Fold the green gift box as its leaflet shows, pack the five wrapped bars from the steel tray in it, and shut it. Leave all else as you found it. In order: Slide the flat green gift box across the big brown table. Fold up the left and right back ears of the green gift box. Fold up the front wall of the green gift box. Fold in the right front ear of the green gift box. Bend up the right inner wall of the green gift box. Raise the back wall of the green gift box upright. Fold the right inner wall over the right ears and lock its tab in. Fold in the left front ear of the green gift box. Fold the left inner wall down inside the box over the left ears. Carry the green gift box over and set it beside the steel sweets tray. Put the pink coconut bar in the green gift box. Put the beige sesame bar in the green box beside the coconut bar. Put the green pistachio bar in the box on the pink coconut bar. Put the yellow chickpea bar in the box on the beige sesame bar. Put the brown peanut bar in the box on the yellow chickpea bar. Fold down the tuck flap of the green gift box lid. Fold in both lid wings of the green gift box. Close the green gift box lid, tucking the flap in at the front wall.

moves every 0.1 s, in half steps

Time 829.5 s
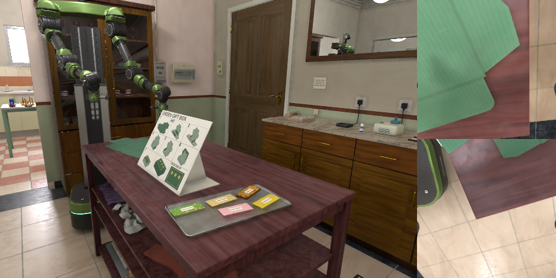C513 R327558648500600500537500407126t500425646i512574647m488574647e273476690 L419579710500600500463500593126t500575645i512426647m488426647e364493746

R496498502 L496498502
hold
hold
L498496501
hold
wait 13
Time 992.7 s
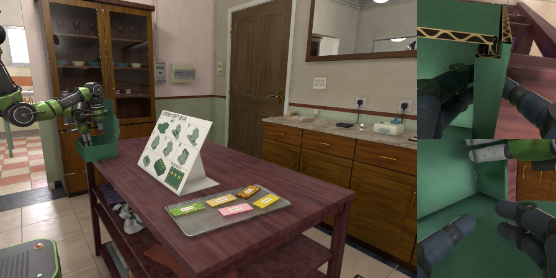C513 R348567606472575560456434561018t500481645i512516647m488516646e303536517 L324599620517599500443509582003t500514644i512494646m488494646e239539591

R532468379484504472500 L498468501486500489500
R531474375484504472500 L498460501483500486500
R532476373482506473500 L496458502483500486500
R532478373482506473500 L496458502483500486500t500477489i500521489m500520489
R532478373482506473500 L496460502483500486500
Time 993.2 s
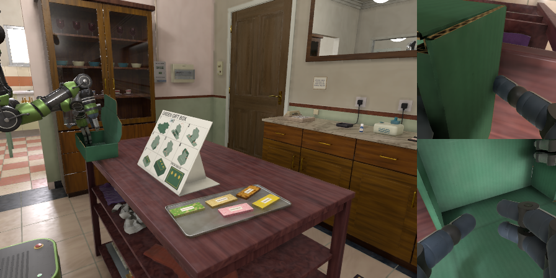C513 R355561579490585551447452570020t500481645i512518647m488518646e296539506 L324592620526596489445524580003t500513643i512493646m488493647e235539592

R530480374483504470500 L498460501480500485500t500479490i500522488m500522488
R530478374483504470500 L498466501484500487500
R530478374483506470500 L497478499490500491500
R530478374482506473500
R530480374482506473500
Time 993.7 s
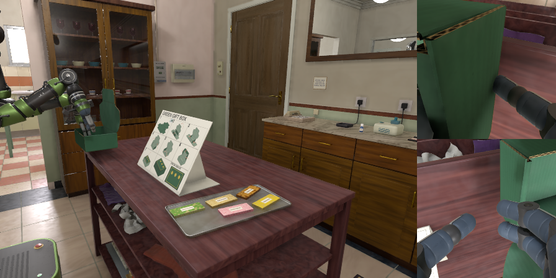C513 R363556549512591539442474577020t500481645i512518647m488518646e285540495 L324586620533592480447536577003t500513643i512493646m488493647e233539591

R527484397485504476500
R516490436
hold
hold
hold
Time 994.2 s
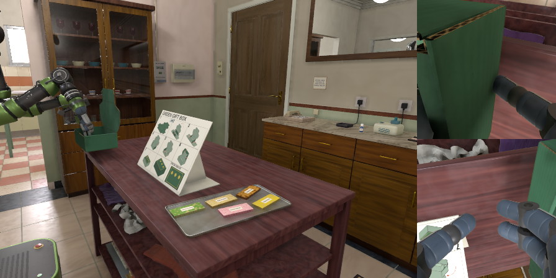C513 R366555538520592534441483579020t500481645i512518647m488518646e279539492 L324586620533592480447536577003t500513643i512493646m488493647e233539591

hold
Rt500496500i500504500m500504500
Rt500489500i500511500m500511500 Lt500480491i500523487m500523487
Rt500485500i500514500m500514500
Rt500479501i500520501m500520501
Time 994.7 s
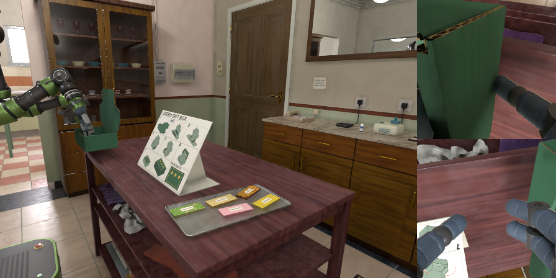C513 R366555538520592534441484579042t500470646i512529647m488528646e279539492 L324586620533592480447535577003t500513643i512493646m488493647e233539591

Rt500473500i500526500m500527500
Rt500471500i500527501m500526501
Rt500468499i500534499m500533499
Rt500476499i500521500m500521500
hold
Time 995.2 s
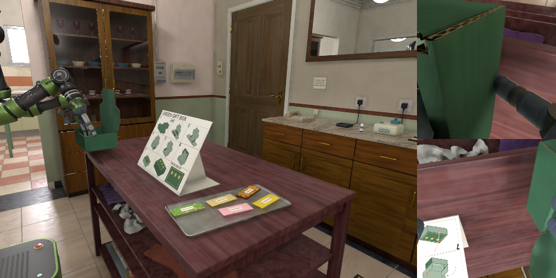C513 R366555538520592534441484579124t500427646i512569648m488568647e279539492 L324586620533592480447536577003t500513643i512493646m488493647e233539591

Ri500506499m500505500
Ri500505499m500505499
B500498500
B500494500
B500489500
